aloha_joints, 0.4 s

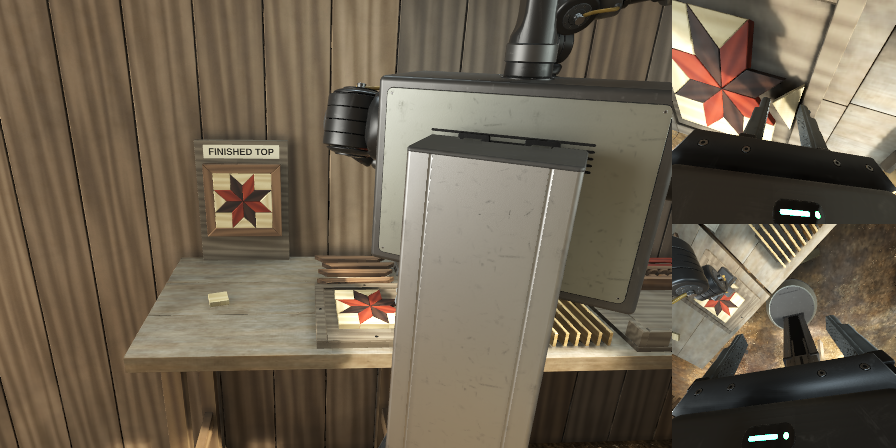R joints 131 0 -88 121 -68 36 -142, 318 10 452, 0 0 -100, 0 -100 0, 110. L joints 76 26 -117 109 -74 -18 25, 380 243 41, -10 18 -98, 50 -84 -21, 38. Torso joints 862. Base. Camera -673 -91 654, 83 43 -35, 46 -89 2
[1.327, 0.452, -2.040, 1.895, -1.284, -0.306, 0.435, 0.35, 2.284, 0.006, -1.528, 2.104, -1.192, 0.622, -2.474, 1.00, 0.862, 0.000, 0.000, 0.000]

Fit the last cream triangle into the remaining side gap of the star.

[1.343, 0.482, -2.086, 1.932, -1.255, -0.317, 0.438, 0.35, 2.282, 0.011, -1.529, 2.108, -1.191, 0.620, -2.476, 1.00, 0.862, 0.000, 0.000, 0.000]
